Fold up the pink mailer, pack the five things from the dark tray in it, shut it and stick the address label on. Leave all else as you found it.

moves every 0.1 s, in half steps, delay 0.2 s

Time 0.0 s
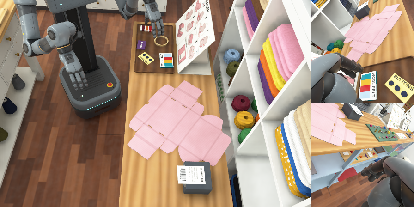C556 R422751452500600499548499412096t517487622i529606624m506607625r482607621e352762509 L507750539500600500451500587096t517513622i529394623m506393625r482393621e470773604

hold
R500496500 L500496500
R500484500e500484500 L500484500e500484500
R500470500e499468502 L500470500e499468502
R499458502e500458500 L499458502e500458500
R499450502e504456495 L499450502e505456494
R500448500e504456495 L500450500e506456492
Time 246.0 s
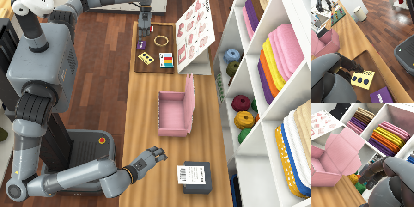C556 R510749350539586532566449556059t517509624i527585625m506585624r484585621e393749323 L494770547500600499497501600071t517513622i529395624m506456575r487460567e413722551

hold
L500502500t500497501i500503501
L499514502t500498501i500502501
L497526503t500496502
L499532504i500502501
L499532504500502500500t500496501
L499532504t500495501
L499530504500502500500t500490502i500507502m500500498r500499498
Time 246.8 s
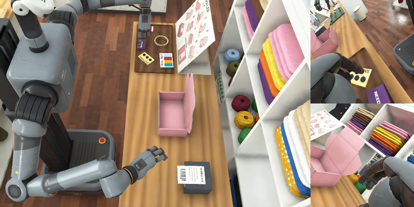C556 R510749350539586532566449556059t517509624i527585625m506585624r484585621e393749323 L494775547500600499497501600066t517509623i529398625m506456575r487460567e413724550

L499530504t500498500i500504500m500500499r500499500
L500530503t500495501i500506501r500500499
L500528503t500488502i500511502m500500497r500500498
L500526500t500480501i499516501r500500497
L498516499t500483501m500500497r500500497
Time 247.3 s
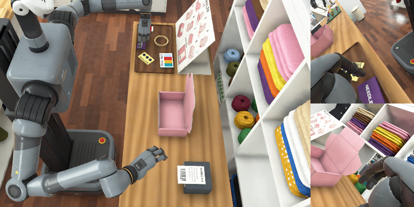C556 R510749350539586532566449556059t517509624i527585625m506585624r484585621e393749323 L494784548500600499498501600054t517502624i528407627m506456574r487459566e415727549

Lt500497500i500504500m500500497r500500497
Lt501504500i501495499m500500497r500500497
Lt501506499i501491498m500500497r500499498
L499512504m500500499r500499500
Li501495499m500500501r500500501
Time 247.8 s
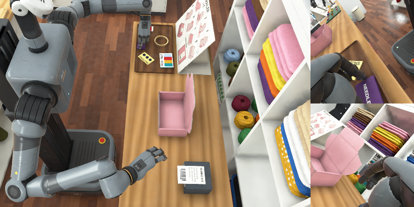C556 R509750350539586532566449556059t517509624i527585625m506585624r484585621e393749323 L494786548500600498498502600042t517493626i527413628m506456569r487459561e415728549

Lt499500500i500498499
Lt499498500i500500499
Li500501499
Lt500496501i500502500m500500499r500500499
Lt500494501i500502500
Lt500493501i500502500m500500498r500499499
